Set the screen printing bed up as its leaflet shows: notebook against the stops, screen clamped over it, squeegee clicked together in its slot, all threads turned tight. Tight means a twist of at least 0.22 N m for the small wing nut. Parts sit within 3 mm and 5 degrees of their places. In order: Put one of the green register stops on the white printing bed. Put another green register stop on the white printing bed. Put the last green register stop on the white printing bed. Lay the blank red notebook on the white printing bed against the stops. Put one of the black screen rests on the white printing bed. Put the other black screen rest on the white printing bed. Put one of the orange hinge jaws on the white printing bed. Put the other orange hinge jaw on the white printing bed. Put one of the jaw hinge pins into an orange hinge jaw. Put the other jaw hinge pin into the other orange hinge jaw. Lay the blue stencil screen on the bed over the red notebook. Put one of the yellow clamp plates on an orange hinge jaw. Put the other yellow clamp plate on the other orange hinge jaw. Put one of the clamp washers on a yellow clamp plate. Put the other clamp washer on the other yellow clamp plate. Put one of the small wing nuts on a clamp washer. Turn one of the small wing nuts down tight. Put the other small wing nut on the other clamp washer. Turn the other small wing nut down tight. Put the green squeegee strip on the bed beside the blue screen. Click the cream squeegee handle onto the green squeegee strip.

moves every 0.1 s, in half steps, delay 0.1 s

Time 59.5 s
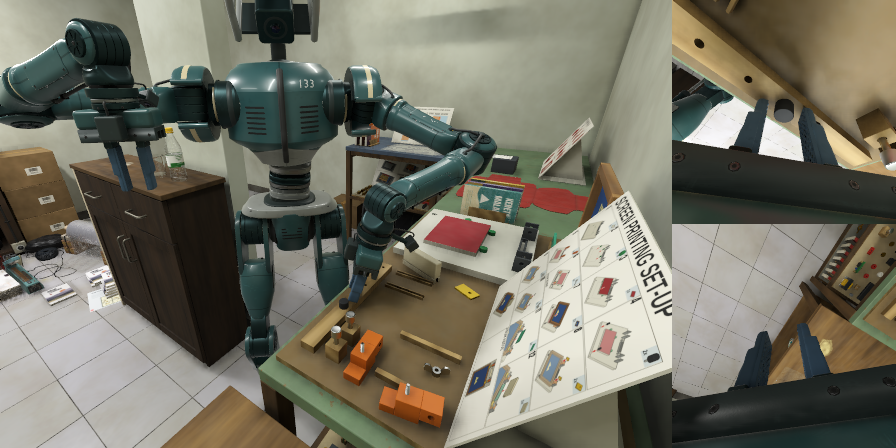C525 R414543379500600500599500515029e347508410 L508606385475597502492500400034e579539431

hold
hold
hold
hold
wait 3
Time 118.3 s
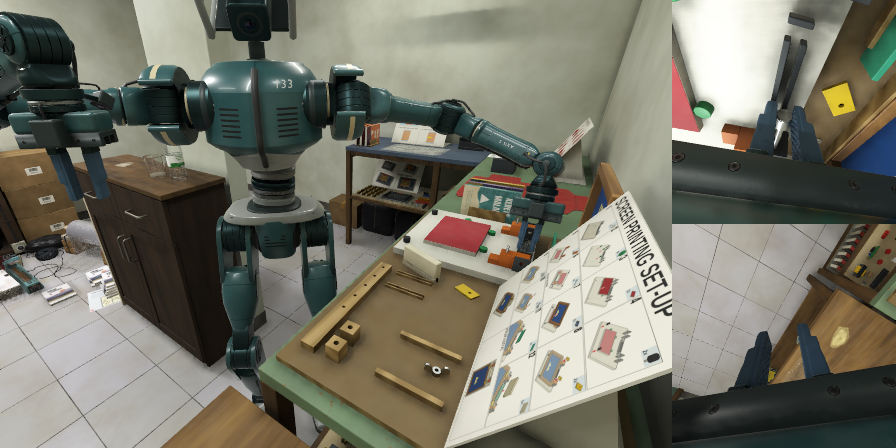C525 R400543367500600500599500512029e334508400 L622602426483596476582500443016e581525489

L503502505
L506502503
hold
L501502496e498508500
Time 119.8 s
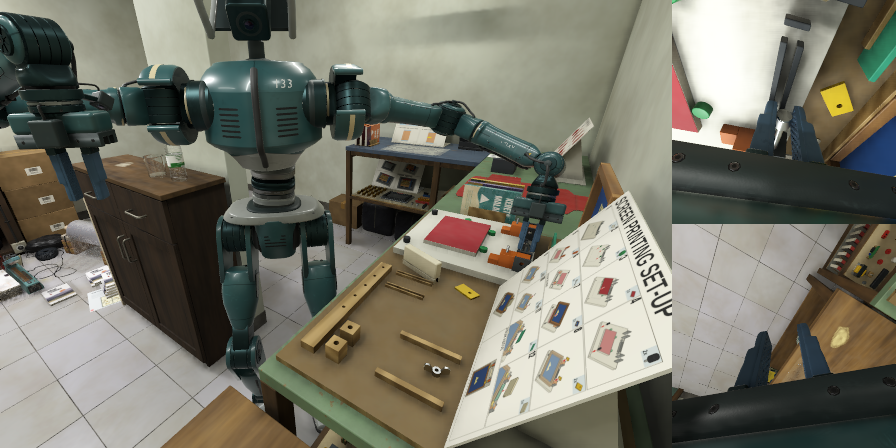C525 R400543367500600500599500512029e334508400 L622602426483596476582500443016e581526489

L497506495
L497506495
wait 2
L500506502
L503506505
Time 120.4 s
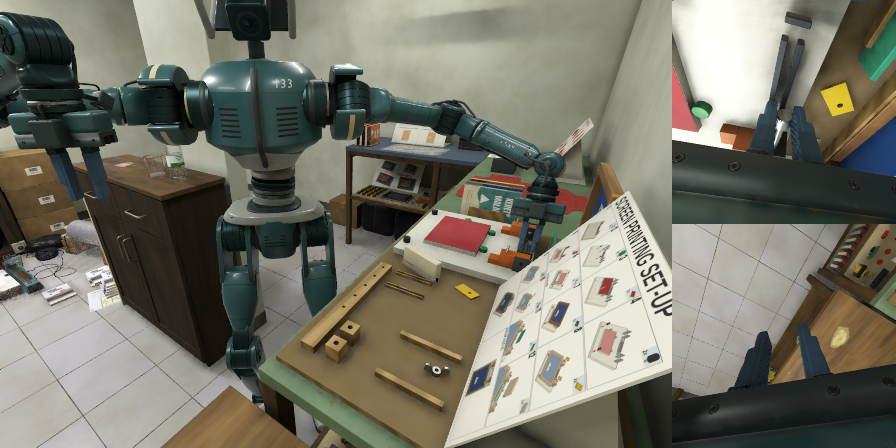C525 R400543367500600500599500512029e334508400 L622602426483596476582500443016e581526488

L503506507
L501508506
L496508501
L494508497
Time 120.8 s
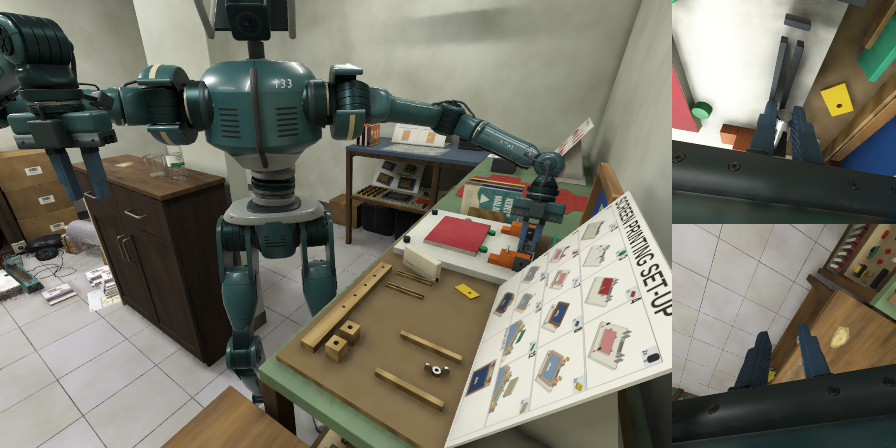C525 R400543367500600500599500512029e334508400 L622602426483596476582500443016e581526489

L494508497
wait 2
L499508504
L501508506
L501506508
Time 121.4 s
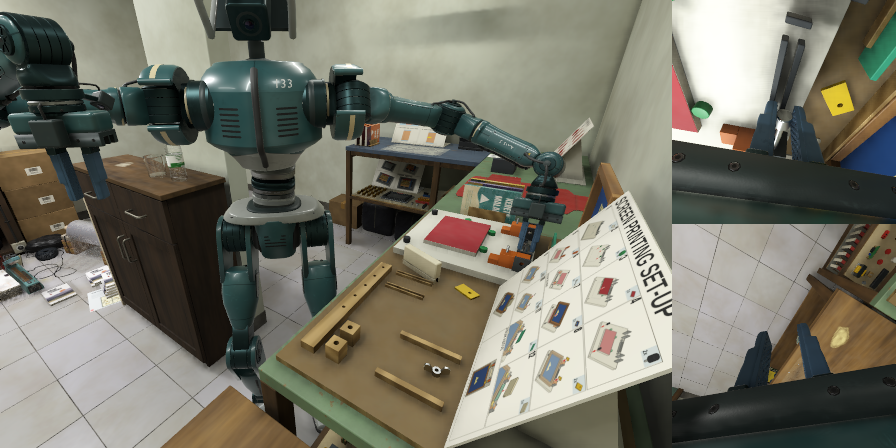C525 R400543367500600500599500512029e334508400 L622602426483596476582500443016e581525489

L499506508
L495506503
L492506499
hold
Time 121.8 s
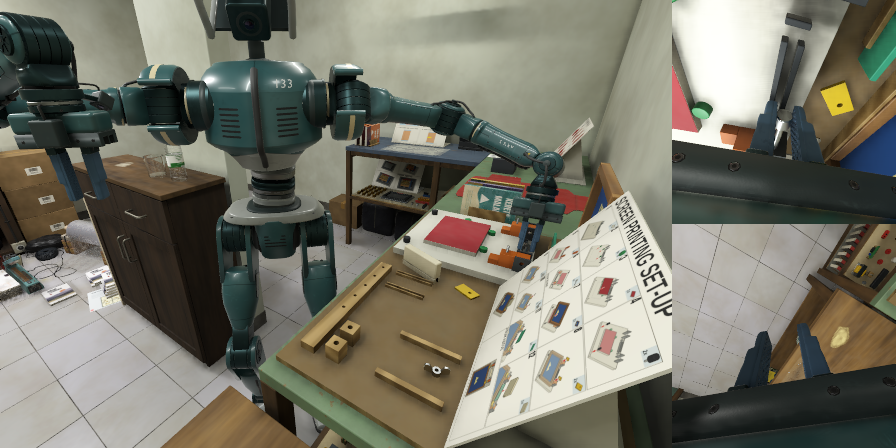C525 R400543367500600500599500512029e334508400 L622602426484596475582499443016e581526489

hold
L497506506
L499506508
L499504508
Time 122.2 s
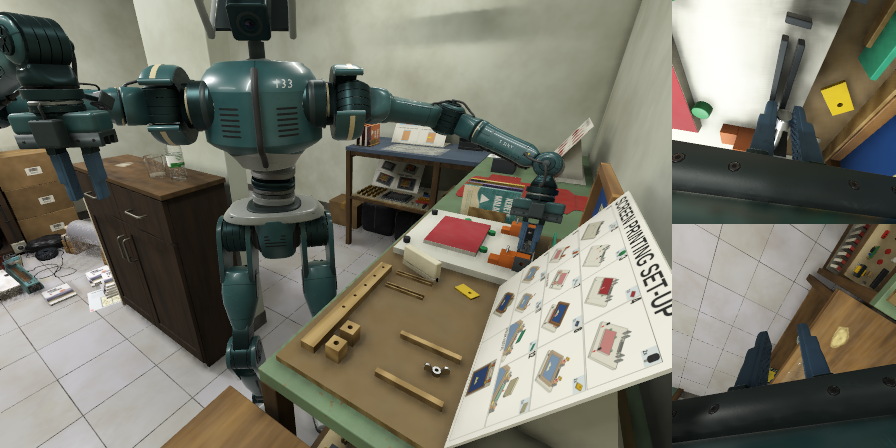C525 R400543367500600500599500512029e334508400 L622602426484596476582499443016e581525489

L499502508
L495502503
L492502501
L492502499
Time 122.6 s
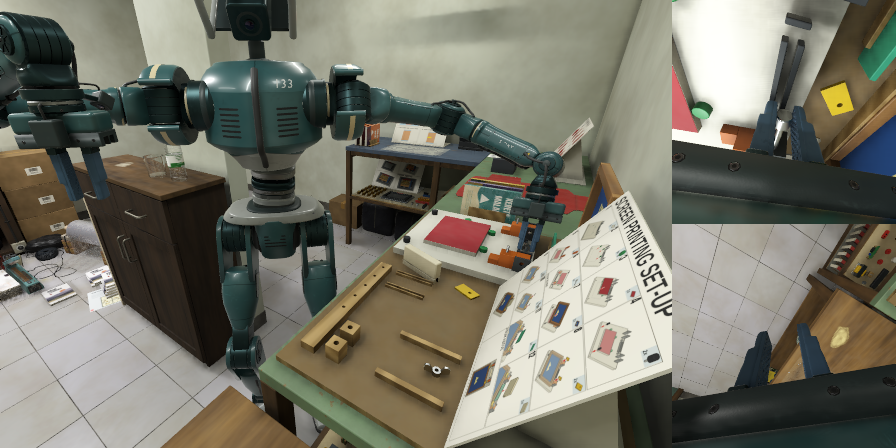C525 R400543367500600500599500512029e334508400 L622602426484596476582499443016e581525489

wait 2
L495502505
L499502508
L501500508
L501498506
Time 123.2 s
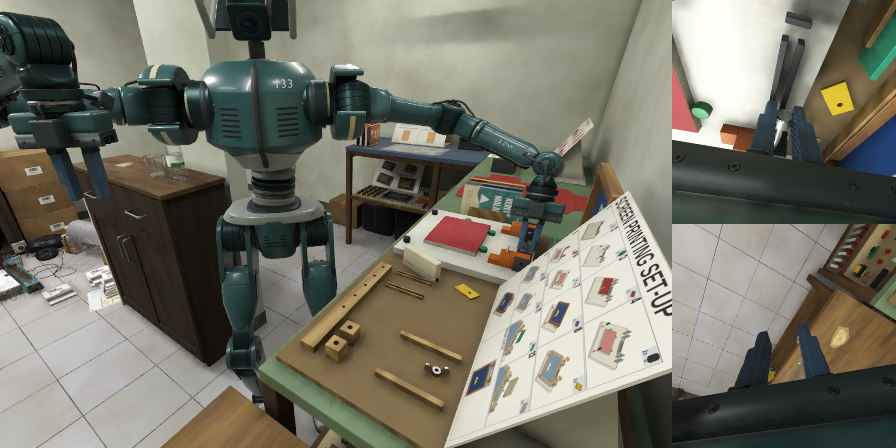C525 R400543367500600500599500512029e334508400 L622602426484596475582499443016e581525489

L496498499
L495498495
L497498493
hold
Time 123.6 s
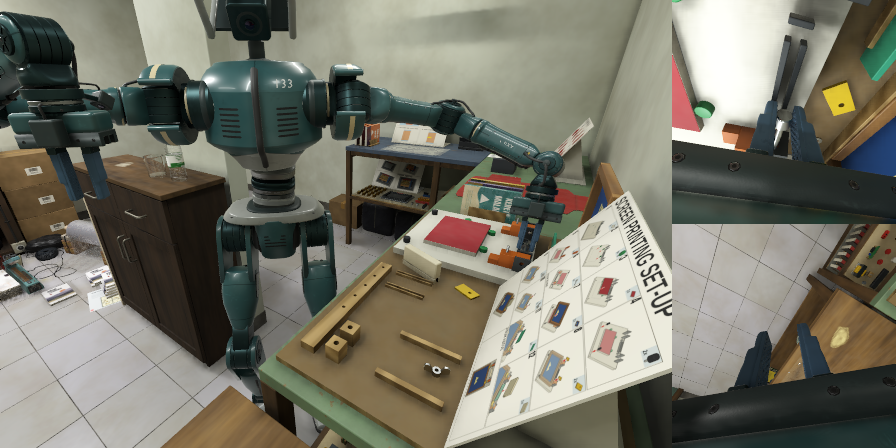C525 R400543367500600500599500512029e334508400 L622601426483596476582500443016e581525489

hold
L502500500
L504500503
L506500503
L504500501
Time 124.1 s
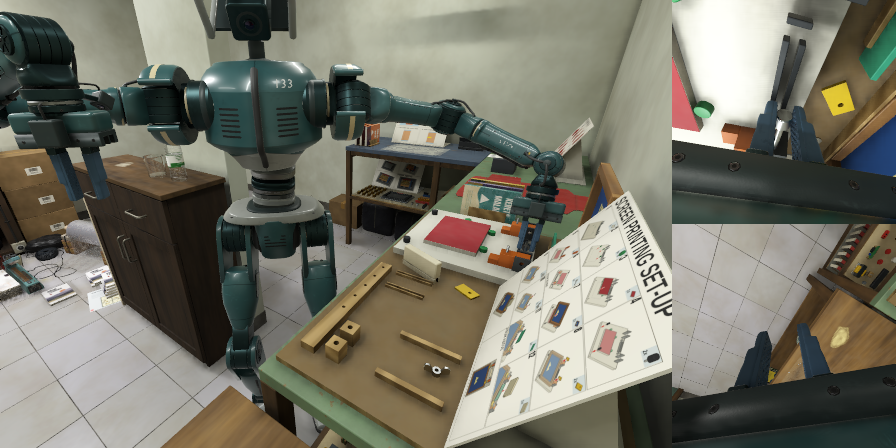C525 R400543367500600500599500512029e334508400 L622601426483596476582500443016e581525489

L499500496e498510500
L496500491e498508500
hold
hold
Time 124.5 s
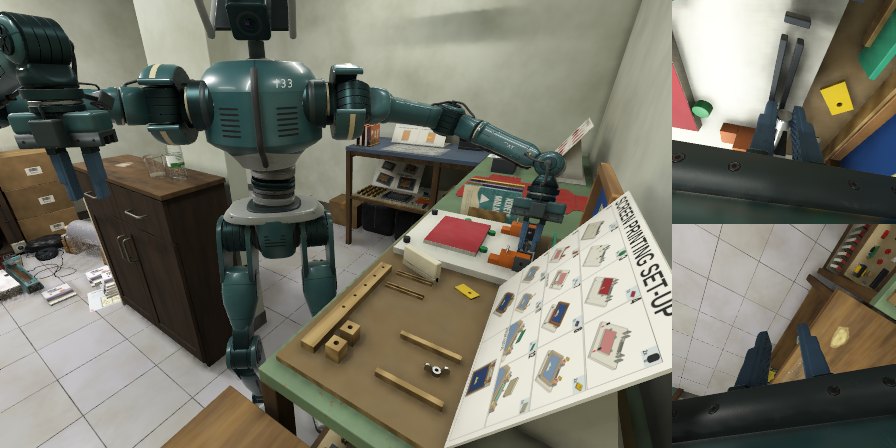C525 R400543367500600500599500512029e334508400 L622601426483596476582500443016e581526489

L500500502
L503500505
L505502505
L504504501
L499502496
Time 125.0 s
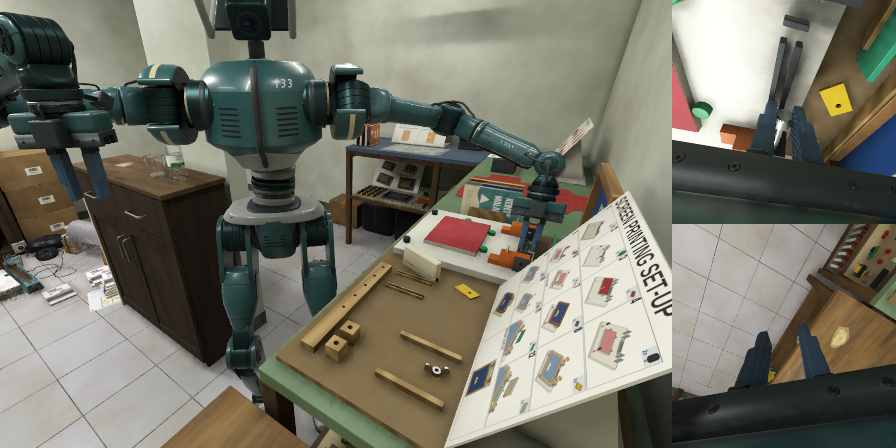C525 R400543367500600500599500512029e334508400 L623601426483596476582500443016e581526489

L495502493
hold
hold
L502502500
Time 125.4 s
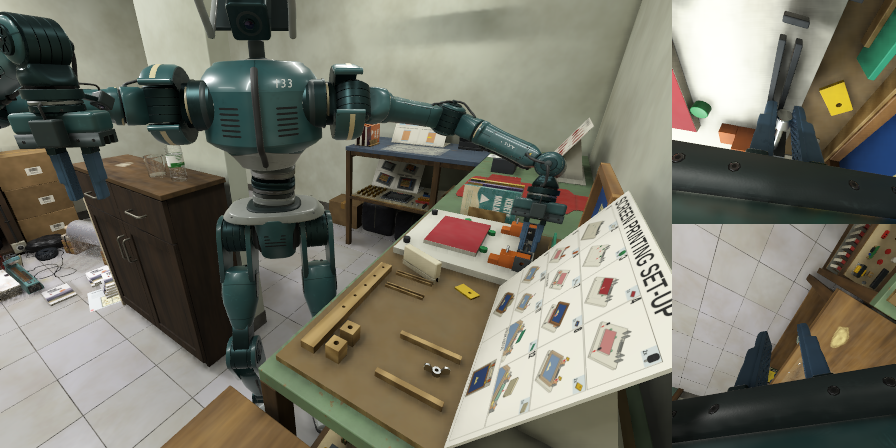C525 R400543367500600500599500512029e334508400 L622602426483596476582500443016e581526488

L503502505
L503504505
L502506502
L498506498
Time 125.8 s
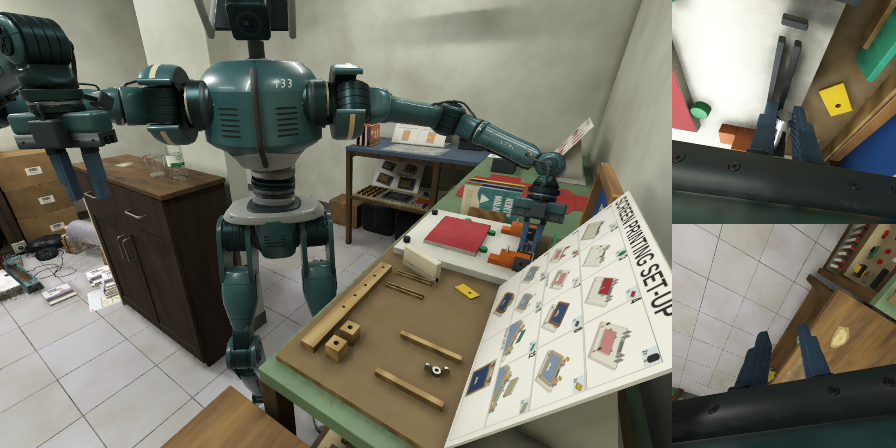C525 R400543367500600500599500512029e334508400 L623602426483596476582500443016e581526488

L497506495
L497506495
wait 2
L502506502
L503506505
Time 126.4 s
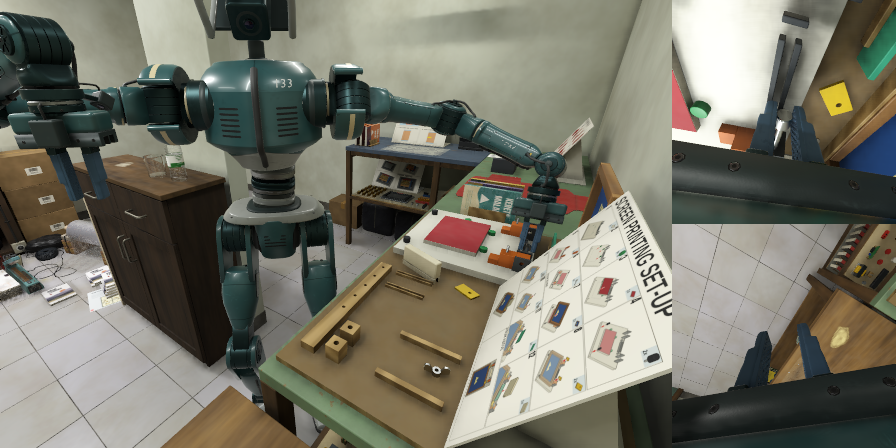C525 R400543367500600500599500512029e334508400 L623602425483596476582500443016e581525488

L503508507
L501510504
L498510502
L496510499
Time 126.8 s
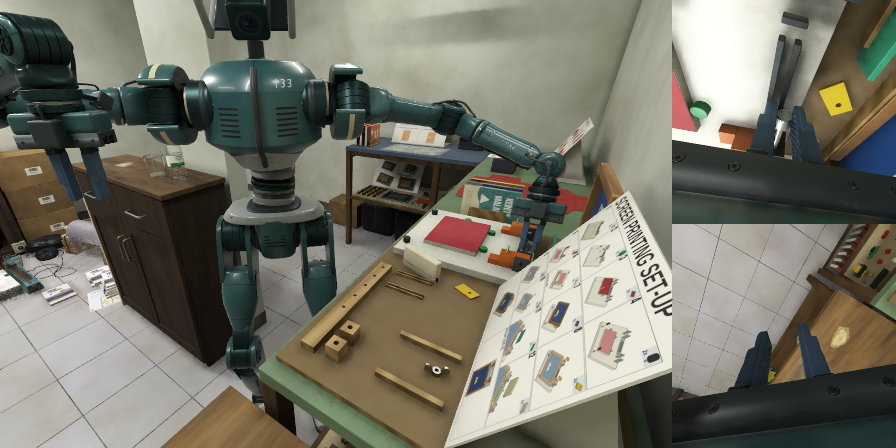C525 R400543367500600500599500512029e334508400 L623602426483595476582500443016e581525488

L494510497
hold
hold
L499510504
L501510506
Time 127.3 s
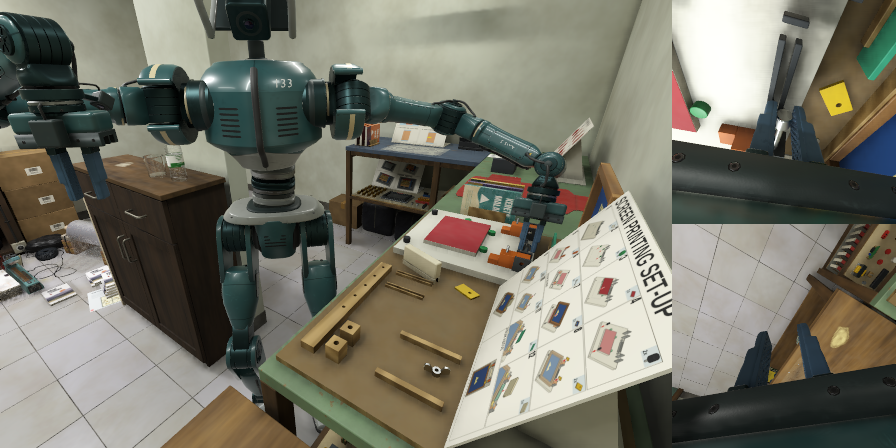C525 R400543367500600500599500512029e334508400 L622602425483596476582500443016e581525488

L501510508
L499510508
L495510503
L494512499
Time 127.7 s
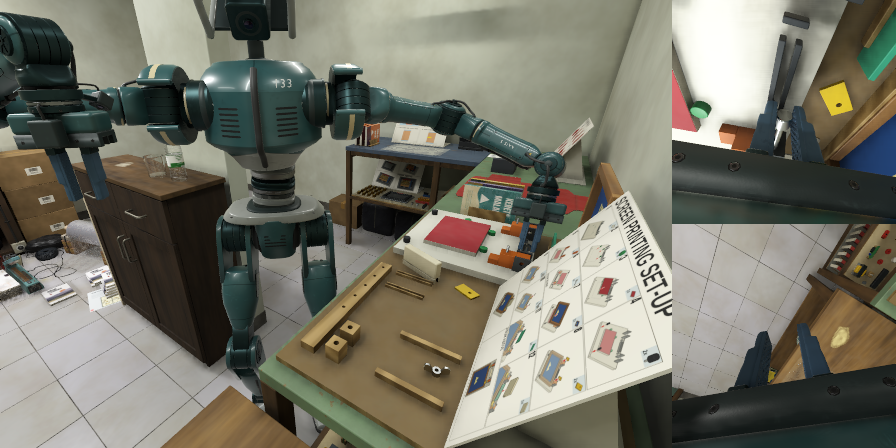C525 R400543367500600500599500512029e334508400 L622602426483595476582500443016e581525488

L494510499
hold
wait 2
L497510504
L501510508
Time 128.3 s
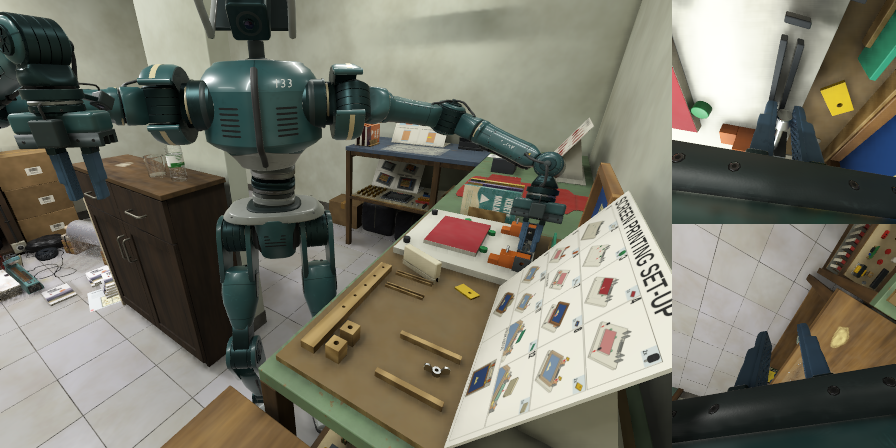C525 R400543367500600500599500512029e334508400 L622602426483596476582500443016e581525489

L499510508
L497510508
L495510503
L492510501
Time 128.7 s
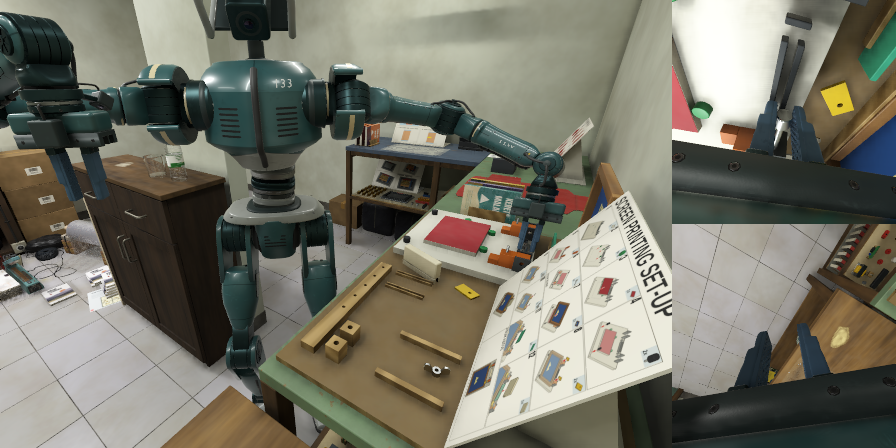C525 R400543367500600500599500512029e334508400 L622602426483596475582499443016e581525489

hold
L492510501
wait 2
L495510505
L497510508
L496508509
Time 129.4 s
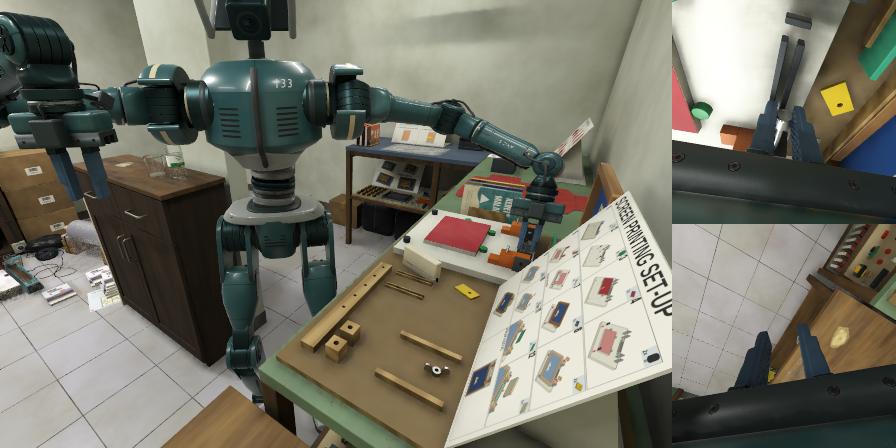C525 R400543367500600500599500512029e334508400 L622602426484596476582499443016e581525489

L496506509
L493506505
L489506502
hold
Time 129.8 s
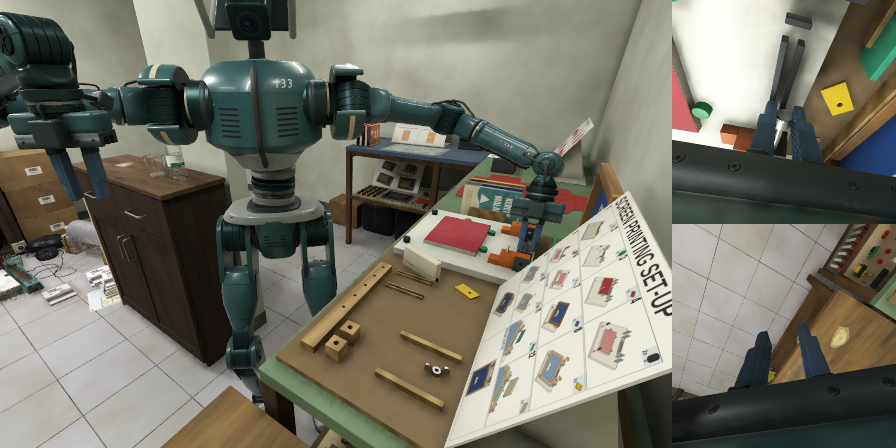C525 R400543367500600500599500512029e334508400 L622602426484595475582499443016e581525490

L489506502
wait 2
L493506507
L496506509
L496504509
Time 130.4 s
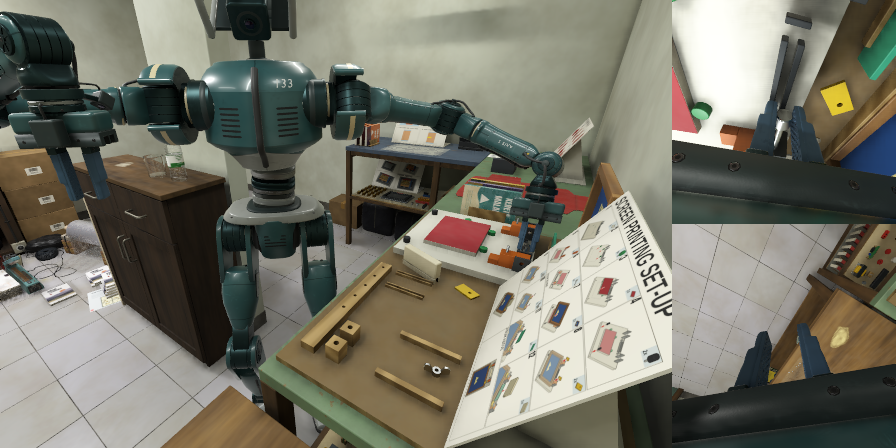C525 R400543367500600500599500512029e334508400 L622602426484596476582499443016e581525490

L494502509
L493502505e497506504
L489502502
hold
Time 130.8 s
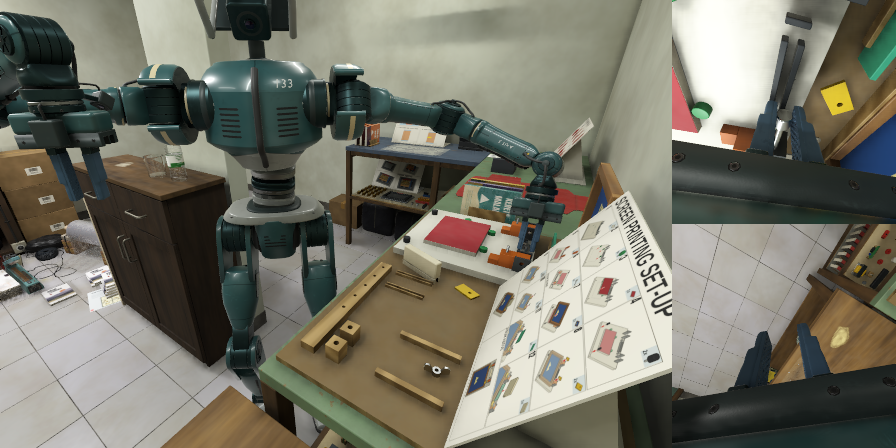C525 R400543367500600500599500512029e334508400 L622602426484596475582499443016e580526490

L489502502
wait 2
L493502507
L496502509
L496500509
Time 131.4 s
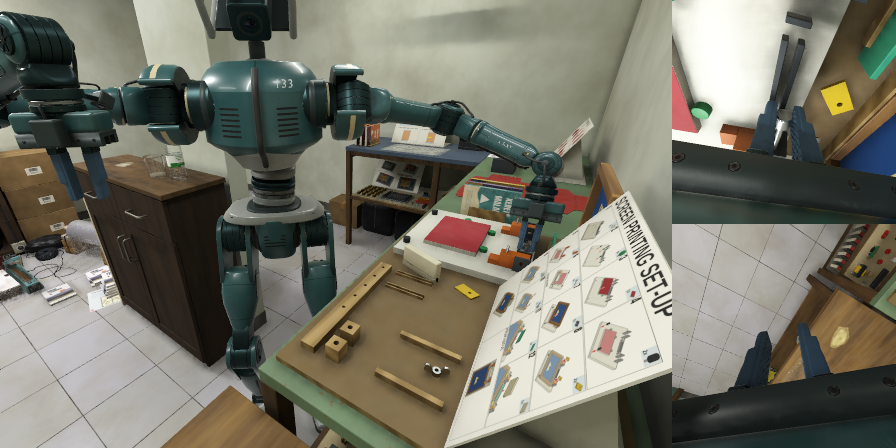C525 R400543367500600500599500512029e334508400 L622602426485596475582499443016e580526490

L497500508
L495500503
L492500501
hold
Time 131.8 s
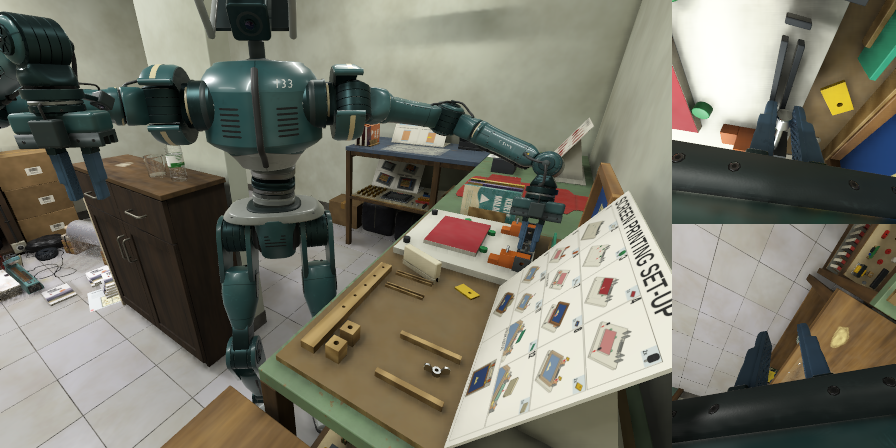C525 R400543367500600500599500512029e334508400 L622602426484596475582499443016e580526490

L492500501
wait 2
L497500506
L501502508
L504504513
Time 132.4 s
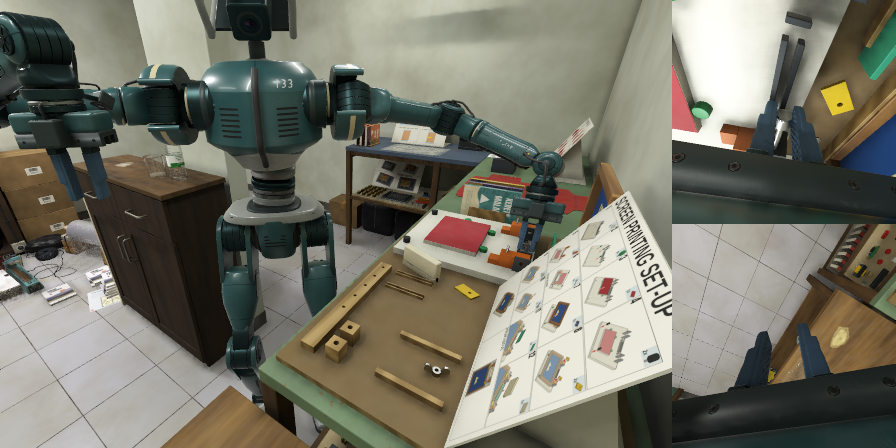C525 R400543367500600500599500512029e334508400 L622602426484596476582499443016e580526490

L506504513
L504504511
hold
hold
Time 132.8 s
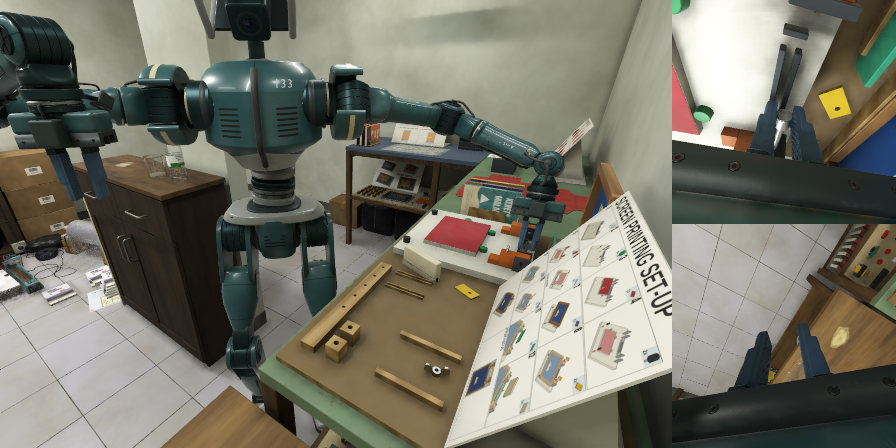C525 R400543367500600500599500512029e334508400 L623602427483596476582500443016e581526489

hold
L499504504506500509500
L497502506515500519500
L497502506518500524500
L495498505516500521500
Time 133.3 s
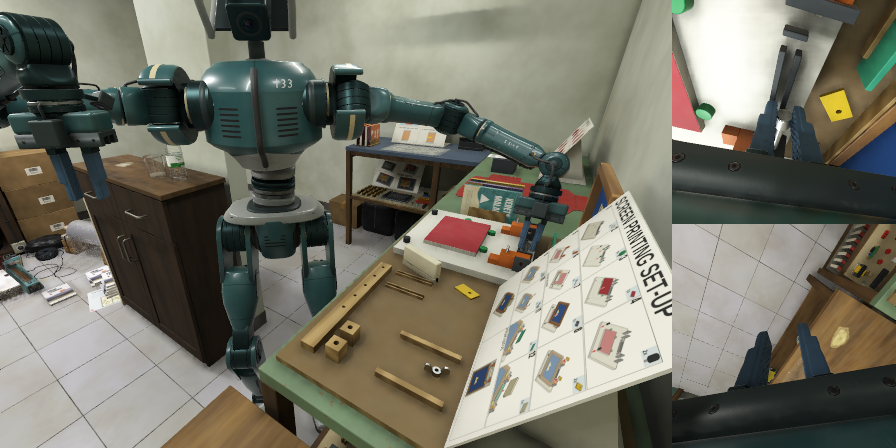C525 R400543367500600500599500512029e334508400 L623602427477595480582507443016e582524485

L495496505512500514500
hold
hold
hold
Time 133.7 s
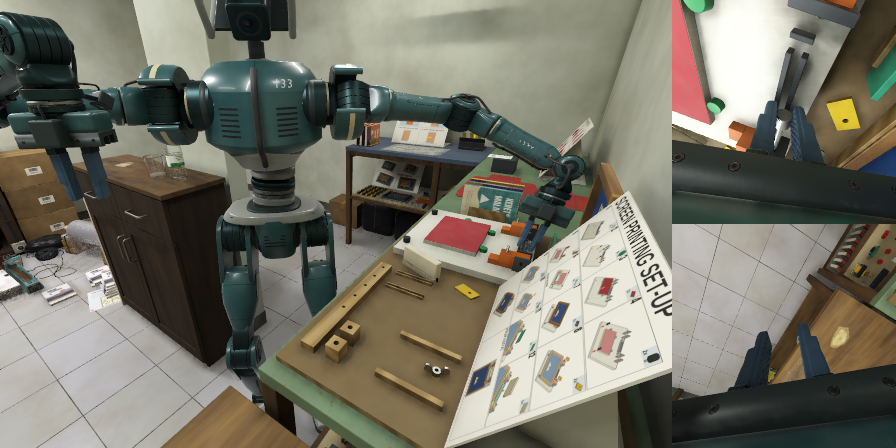C525 R400543367500600500599500512029e334508400 L622602428467594487580521444016e585521476

L497502493502500498500e501490494
L494504489503500496500e503490492
L492502486e503490492
L494500491
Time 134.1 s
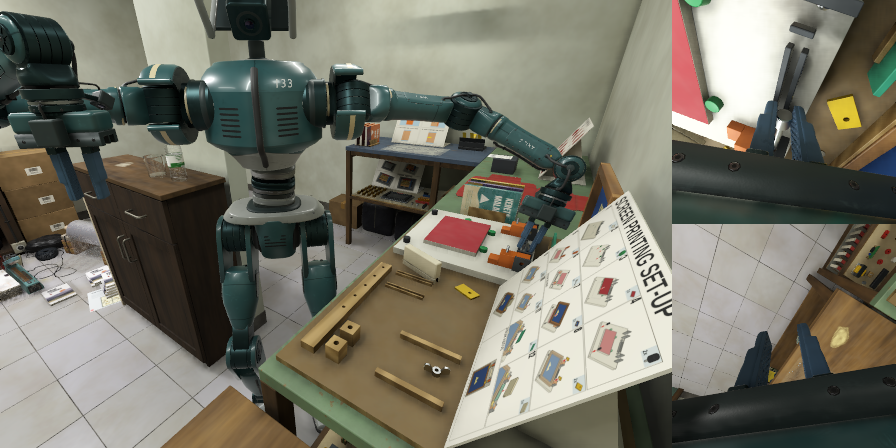C525 R400543367500600500599500512029e334508400 L622602427468594489581521444016e586519475

L495502493
hold
L500500500
hold
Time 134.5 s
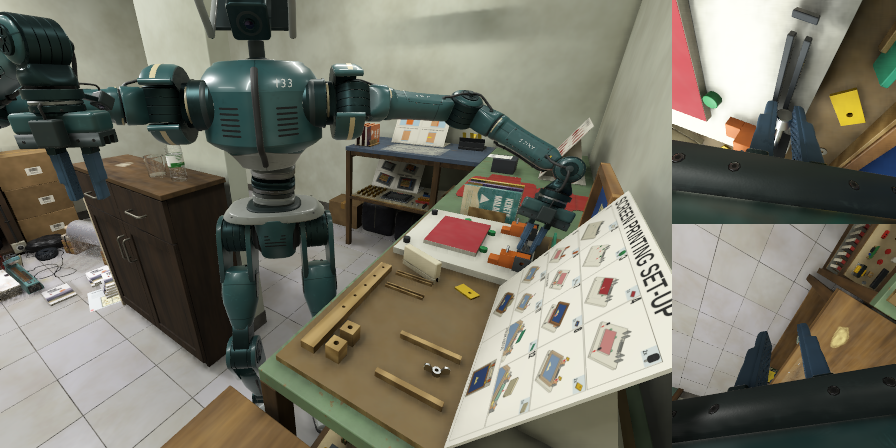C525 R400543367500600500599500512029e334508400 L621602425468594488581520445016e586519475

L498500498
L490500486
L482500474
L477500469
L477500469e504488487
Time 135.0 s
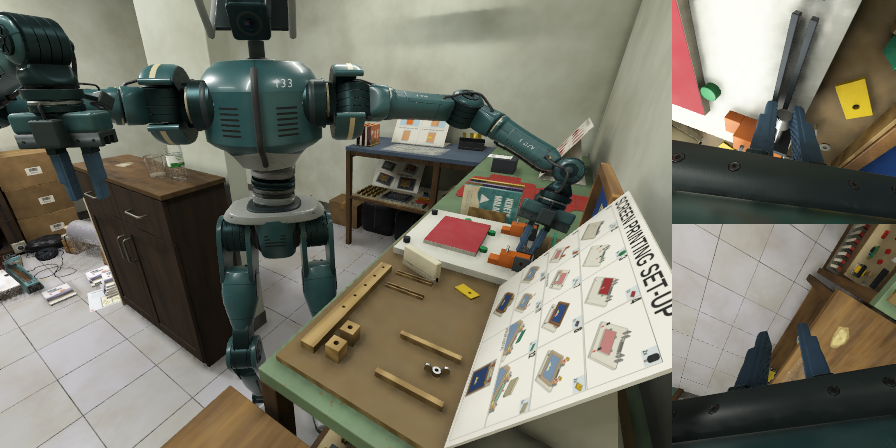C525 R400543367500600500599500512029e334508400 L619602422468594489581520444016e586518474

L480502474
L484502479
L490502488
hold
